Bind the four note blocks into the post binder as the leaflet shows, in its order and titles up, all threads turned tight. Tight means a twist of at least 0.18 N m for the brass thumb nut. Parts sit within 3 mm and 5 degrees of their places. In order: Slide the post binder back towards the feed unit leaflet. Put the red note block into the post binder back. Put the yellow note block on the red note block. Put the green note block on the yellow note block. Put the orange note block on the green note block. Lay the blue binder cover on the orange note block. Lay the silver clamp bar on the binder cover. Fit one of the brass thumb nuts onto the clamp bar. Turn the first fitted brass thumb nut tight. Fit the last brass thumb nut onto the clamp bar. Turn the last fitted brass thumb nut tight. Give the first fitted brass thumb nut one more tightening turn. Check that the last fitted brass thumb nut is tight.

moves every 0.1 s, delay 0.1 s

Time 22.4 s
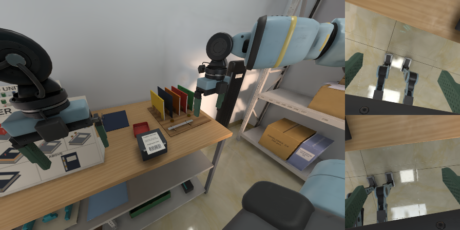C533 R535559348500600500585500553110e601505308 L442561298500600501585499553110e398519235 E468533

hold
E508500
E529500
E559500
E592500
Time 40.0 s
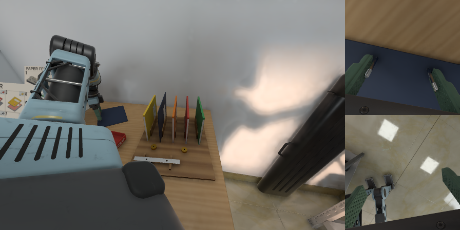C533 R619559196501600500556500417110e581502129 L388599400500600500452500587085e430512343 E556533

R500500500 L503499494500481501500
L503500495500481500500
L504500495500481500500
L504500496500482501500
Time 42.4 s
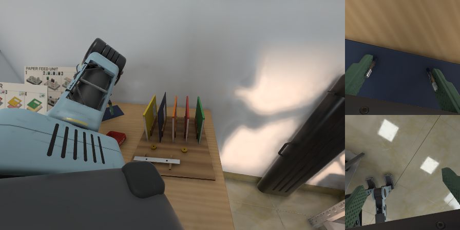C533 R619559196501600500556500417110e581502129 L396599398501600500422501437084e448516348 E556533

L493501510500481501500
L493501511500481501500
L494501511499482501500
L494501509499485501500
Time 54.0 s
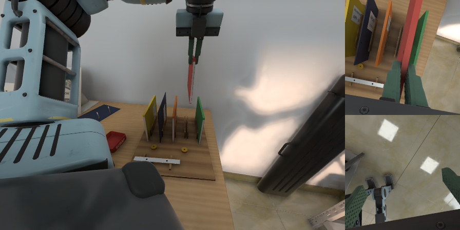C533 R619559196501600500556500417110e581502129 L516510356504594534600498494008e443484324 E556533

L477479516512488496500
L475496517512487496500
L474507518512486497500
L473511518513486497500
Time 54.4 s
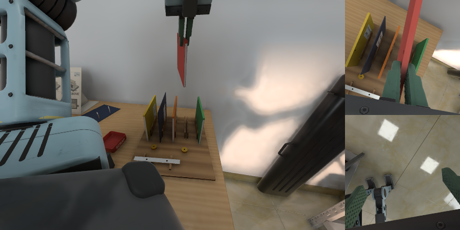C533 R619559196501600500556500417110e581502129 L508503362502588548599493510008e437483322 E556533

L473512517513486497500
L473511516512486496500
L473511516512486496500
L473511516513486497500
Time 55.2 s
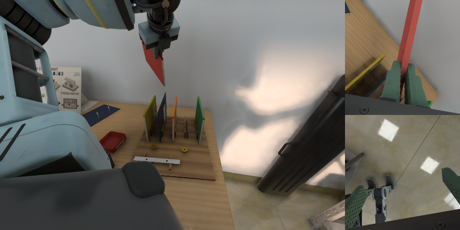C533 R619559196501600500556500417110e581502129 L482514378481564574583471547008e418492323 E556533

L473511515513487497500e490504497
L473511515513487497500e491501495
L472511514512486497500
L472511514512486497500
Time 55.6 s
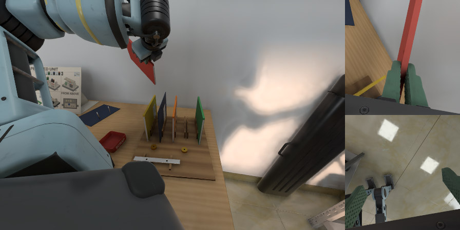C533 R619559196501600500556500417110e581502129 L470520384467551580570457557008e414494322 E556533

L473512514512486497500e496504501
L473512514512486497500e501496496
L473511513513486497500e502495496
L472510513513486497500
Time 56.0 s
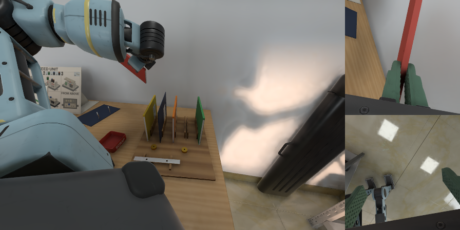C533 R619559196501600500556500417110e581502129 L458525391452539579555443561008e413494321 E556533

L472511513512486497500
L473512514512486497500e505501505
L473512513513486497500e509496503
L473511512513486497500e507500506
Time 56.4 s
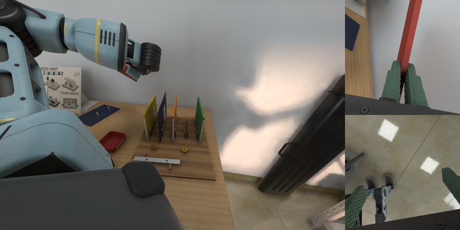C533 R619559196501600500556500417110e581502129 L447530396439529573540431561008e414495323 E556533

L473512512512487497500e507504509
L473513513512487497500e511501508
L473512512513486497500e511503509
L474512511512486497500e512505511
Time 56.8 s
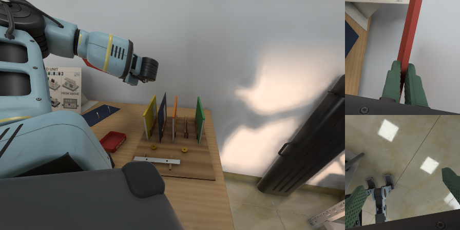C533 R619559196501600500556500417110e581502129 L435536402425520563523419553008e418496326 E556533

L473513512512486497500e513505511
L473512512512486497500e515505511
L474513512512487497500e515507512
L474513511512487497500e515508513
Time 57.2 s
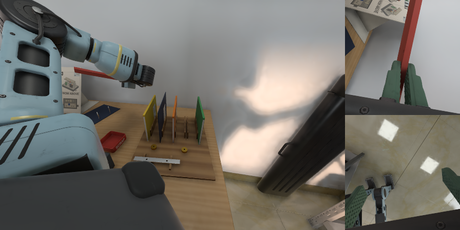C533 R619559196501600500556500417110e581502129 L421542407412514546506408539008e425499333 E556533

L474513511512486498500e515511515
L474513512512486498500e511517516
L475514512512486497500e512518515
L475516511512487497500e511520516
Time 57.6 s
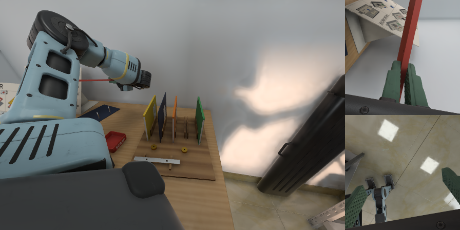C533 R619559196501600500556500417110e581502129 L411548412405511530496403523008e429504338 E556533

L476523511512487498500
L478534511510488498500
L484544508507492498500
L490547504505496499500
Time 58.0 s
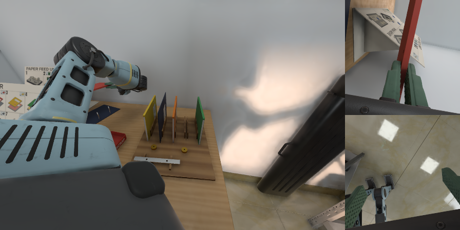C533 R619559196501600500556500417110e581502129 L399561417401513510487401503008e432520347 E556533

L495541501502498500500
L499531500
L500517500
hold
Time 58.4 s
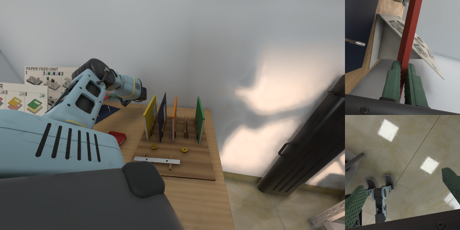C533 R619559196501600500556500417110e581502129 L397576418401513508487401499008e434529350 E556533

hold
L501499500500500501500
L501499500
hold
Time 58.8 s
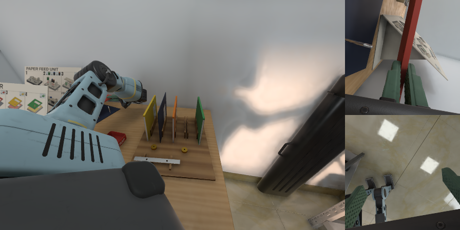C533 R619559196501600500556500417110e581502129 L398578418401513508486401499008e435530351 E556533

L500500500
L499507501499500501500
L498515502
L497519503499499502500
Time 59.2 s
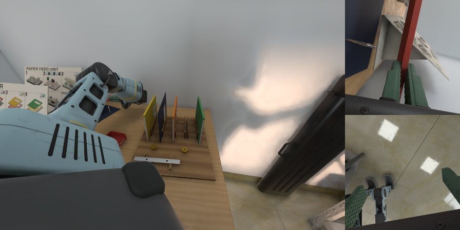C533 R619559196501600500556500417110e581502129 L397581419401513508487401500008e436532351 E556533

L498519503
L499515503
L500510501
L499506500
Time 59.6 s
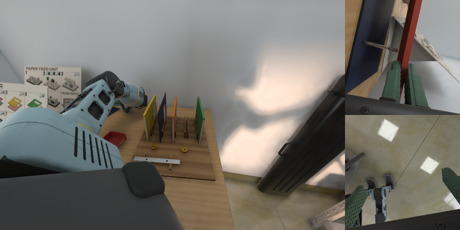C533 R619559196501600500556500417110e581502129 L396588420401512507488401500008e439538353 E556533

L499504500
L499504500
L498504500
L498505500
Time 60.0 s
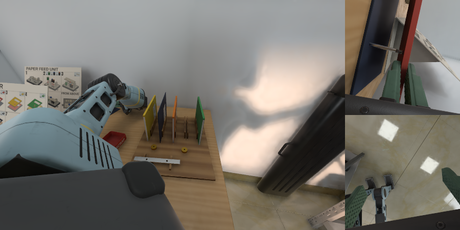C533 R619559196501600500556500417110e581502129 L396590420401512507488401500008e440540353 E556533

L498506500499500500500
L499505500499500498500
L500503500500500496500
L500502500500500496500
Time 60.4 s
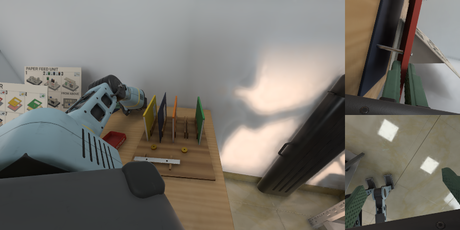C533 R619559196501600500556500417110e581502129 L396592420401516507484401501008e439541353 E556533

L500501500499500497500
hold
hold
L500500500
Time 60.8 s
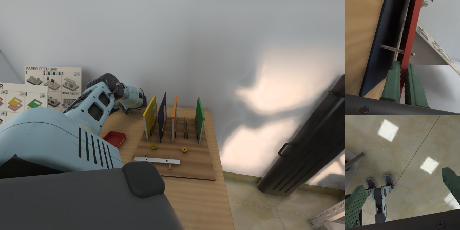C533 R619559196501600500556500417110e581502129 L396593420402519507481402501008e438540353 E556533

hold
hold
hold
L500499500501500500510
L500499500500500500508
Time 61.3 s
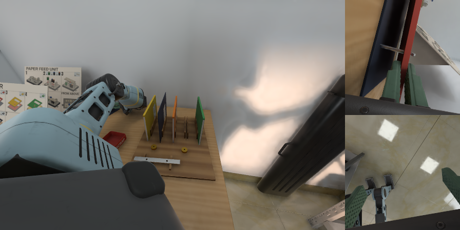C533 R619559196501600500556500417110e581502129 L396593420402519507481402501008e438540353 E556533

hold
hold
L502501500500500498500
L506503499500500494500
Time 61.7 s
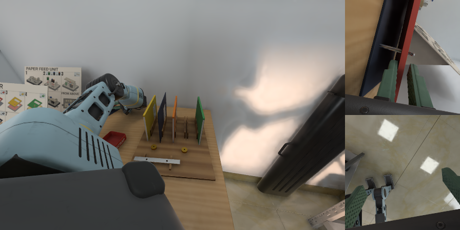C533 R619559196501600500556500417110e581502129 L396593420402519507481402501016e438540353 E556533

L507505498500500491500
L506506498500500491500
L504508499499500492500
L502508500499499493500
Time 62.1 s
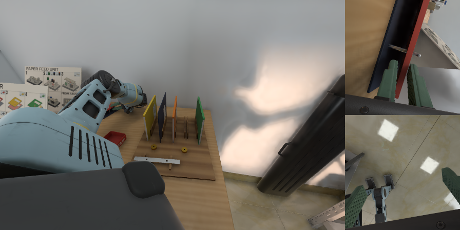C533 R619559196501600500556500417110e581502129 L398595419405531507469405501017e435537352 E556533

L504507500500499495500
L508503500500500498500
L512501499
L513499499
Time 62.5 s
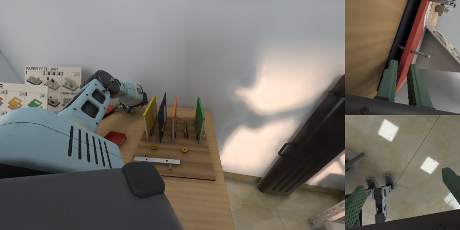C533 R619559196501600500556500417110e581502129 L402597419407537506463407502016e436537352 E556533

L510500499
hold
hold
hold
